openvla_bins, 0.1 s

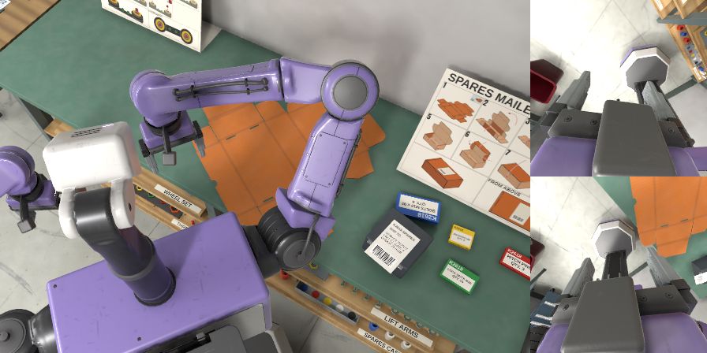R -187 -41 1013, 3 50 87, 92 -35 17, 94. L -492 90 1101, 3 50 87, 100 -5 0, 94. Base. Camera 1131, -3 -49 -87

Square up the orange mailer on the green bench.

128 128 128 128 128 128 255 128 128 128 128 128 128 255 128 128 127
